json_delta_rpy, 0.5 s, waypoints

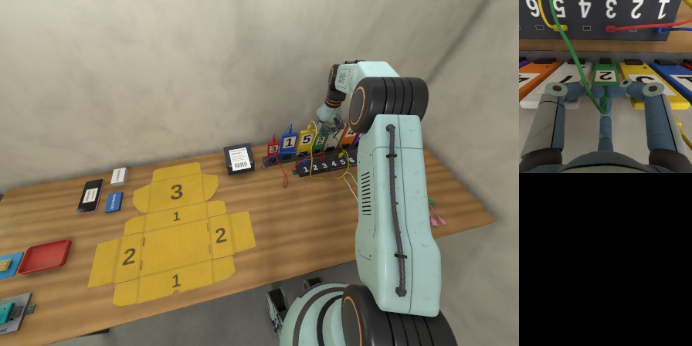R 596 -226 908, 0 0 -100, 50 87 0, 6, tips 0 -11 131, 10 6 131, -10 6 131. Base. Camera 42 193 1509, 56 -14 -81, -24 -97 0

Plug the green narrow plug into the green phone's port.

{"arm": {"position": {"x": -0.3, "y": -0.4, "z": -3.9}, "rotation": {"roll": 0.1, "pitch": 0.4, "yaw": 0.0}, "grip": 0.14, "thumb": {"thumb_x": 0.0, "thumb_y": -8.2, "thumb_z": 0.8}, "index": {"index_x": 7.0, "index_y": 4.1, "index_z": 0.0}, "middle": {"middle_x": -6.9, "middle_y": 3.6, "middle_z": 0.6}}, "base": {"forward": 0.0, "left": 0.4, "turn_left": 0.0}}
